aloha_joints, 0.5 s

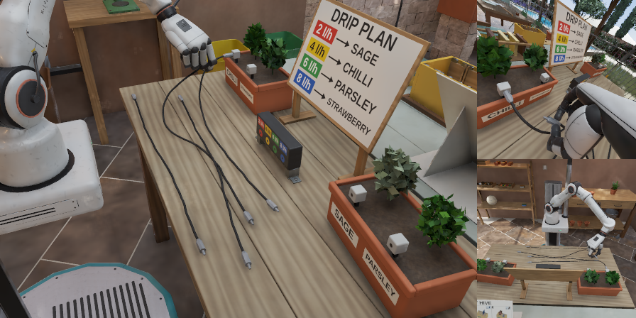R joints -51 39 85 -64 81 113, 571 391 126, 16 9 -98, 46 -89 -1, 0, tips 25 50 154, 27 80 156, 9 64 89, -14 60 79, -31 60 72. Torso joints 518. Base. Camera 211 -817 683, 31 75 -59, 92 -38 0
[-0.882, 0.678, 1.489, -1.109, 1.420, 1.970, 0.00, 0.025, 0.050, 0.154, 0.027, 0.080, 0.156, 0.009, 0.064, 0.089, -0.014, 0.060, 0.079, -0.031, 0.060, 0.072, 0.518, 0.000, 0.000, 0.000]

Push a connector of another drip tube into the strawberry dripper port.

[-0.747, 0.811, 1.250, -1.120, 1.739, 1.992, 0.00, 0.026, 0.059, 0.150, 0.028, 0.071, 0.151, 0.009, 0.064, 0.089, -0.015, 0.060, 0.080, -0.031, 0.060, 0.072, 0.518, 0.000, 0.000, 0.000]
